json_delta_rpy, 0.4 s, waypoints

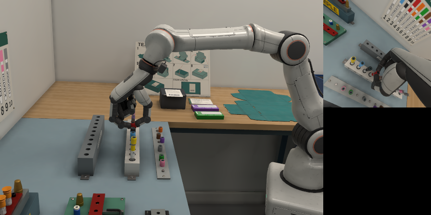R 640 298 104, -19 -9 -98, 90 38 -21, 2, tips 25 50 154, 26 82 156, 9 64 89, -15 61 80, -31 60 72. Camera 268 1184 514, 29 -90 -33, -95 -32 6

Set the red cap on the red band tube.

{"arm": {"position": {"x": -0.7, "y": 0.9, "z": -3.8}, "rotation": {"roll": 4.1, "pitch": -11.0, "yaw": -0.3}, "thumb": {"thumb_x": 0.2, "thumb_y": 6.0, "thumb_z": -2.0}, "index": {"index_x": 1.2, "index_y": -6.9, "index_z": -3.1}, "middle": {"middle_x": 0.0, "middle_y": 0.1, "middle_z": 0.0}, "ring": {"ring_x": -0.2, "ring_y": -0.4, "ring_z": 0.3}, "little": {"little_x": 1.0, "little_y": -1.0, "little_z": 0.4}}}
